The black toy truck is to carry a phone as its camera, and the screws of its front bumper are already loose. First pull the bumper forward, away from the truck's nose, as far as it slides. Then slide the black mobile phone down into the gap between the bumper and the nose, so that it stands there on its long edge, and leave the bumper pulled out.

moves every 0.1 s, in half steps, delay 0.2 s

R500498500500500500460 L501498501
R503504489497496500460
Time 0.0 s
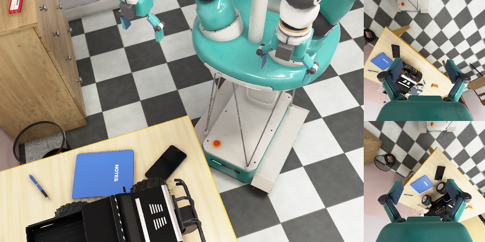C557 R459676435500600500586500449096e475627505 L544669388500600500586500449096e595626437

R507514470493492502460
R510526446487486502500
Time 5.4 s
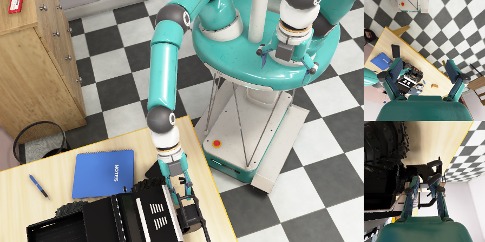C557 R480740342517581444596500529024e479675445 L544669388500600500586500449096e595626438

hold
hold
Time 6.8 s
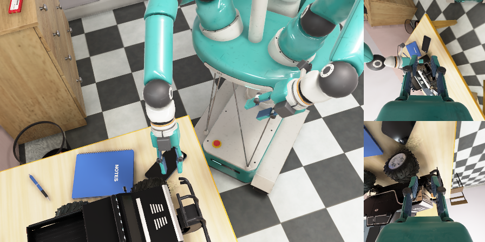C557 R473733362505592460599492494039e476659454 L529694378438574528565567465032e598632425

R476536563538556492500 L463560472524494553500
R477546558537552494500 L463562472524494553500
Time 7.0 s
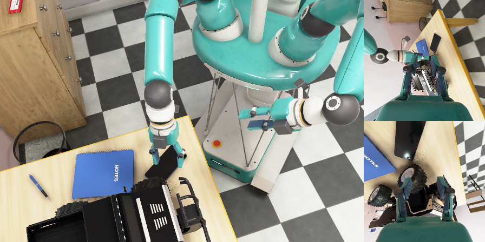C557 R470736369500596473596492472067e476659454 L525701375424557533550582474032e598637418

R480558553532544495500 L464560471524494553500
R487564537523530497500 L470554474521494548500
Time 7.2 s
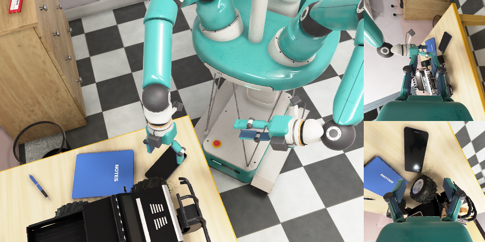C557 R467740376499599487588494452085e476661453 L521708372414537536533593483032e597645409

R495558517510514498500 L476542479516494538500
R499538504 L484524490510496524500
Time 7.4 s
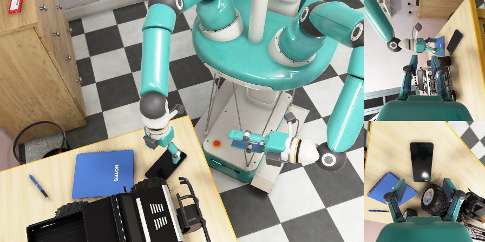C557 R465748381500600498579499439085e475665451 L517715369408516537515599493032e595656400

R501514501 L494508497504498510500
hold
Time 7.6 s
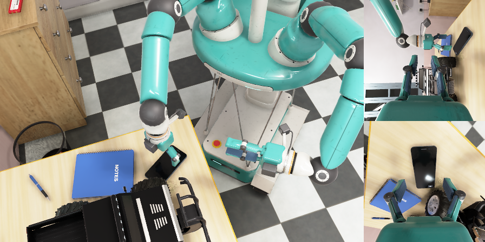C557 R465754382500600500577500436085e474669449 L514719367407503536502600499032e592666394

hold
hold
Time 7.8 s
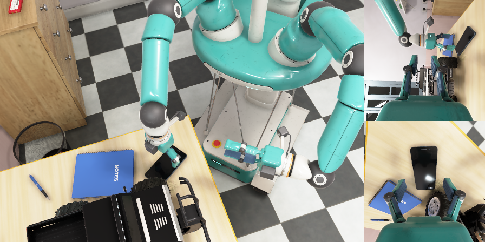C557 R465755382500600500577500436085e473670449 L514720366406500535500600500032e592669392

hold
L500496503
